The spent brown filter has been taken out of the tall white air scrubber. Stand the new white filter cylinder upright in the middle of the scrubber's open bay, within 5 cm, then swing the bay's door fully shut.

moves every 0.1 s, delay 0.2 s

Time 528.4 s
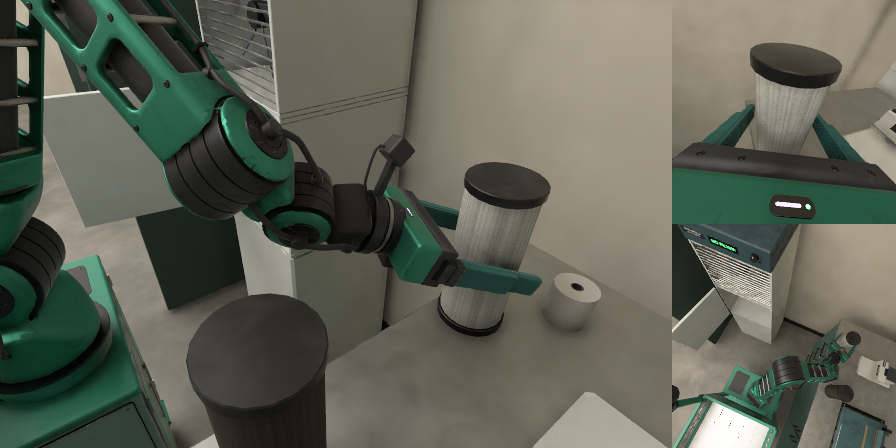C535 R555578347590538520521500402084e422479352

hold
hold
hold
R498492500500503500492
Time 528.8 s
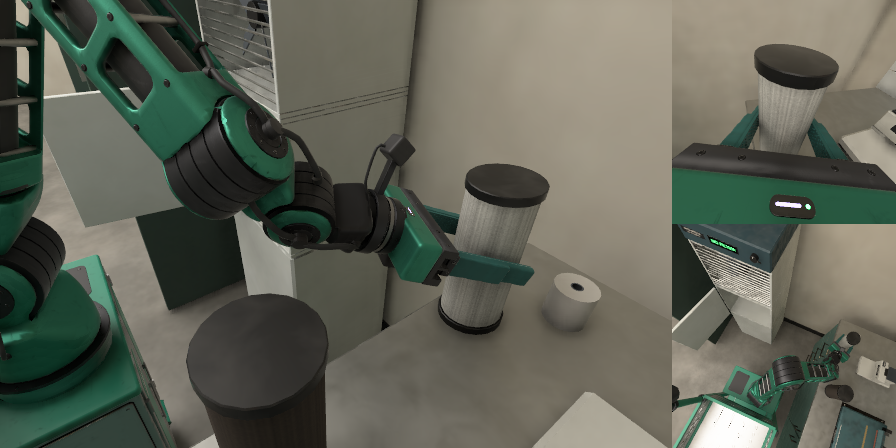C535 R554578347591538520521500402077e422479352

R496484503500507500500
R491478514500511499500
R485479524500514499500
R478485535500514499500
R472492543500513499500
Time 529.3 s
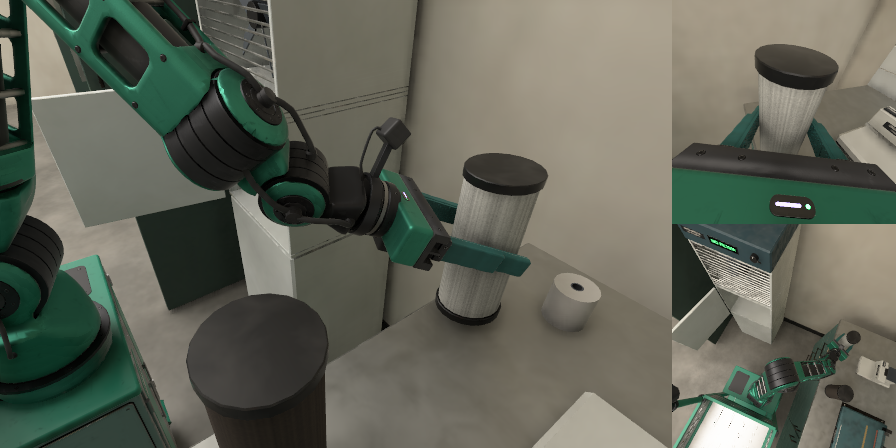C535 R553574349592538512512500401076e414476354

R469501545500510499500
R467504545500508499500
R465508544500506499500
R464510543500505499500
